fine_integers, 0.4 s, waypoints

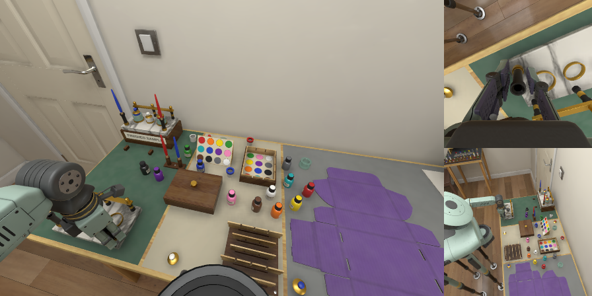R 466 269 47, 0 0 -100, 69 73 0, 29. Base. Camera 238 -9 547, 73 -8 -68, -11 -99 0
46558,26892,4658,-11636,-29175,-76,2885,0,0,0

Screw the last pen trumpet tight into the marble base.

46488,26880,4696,2383,-31322,26,2888,-1,-47,0
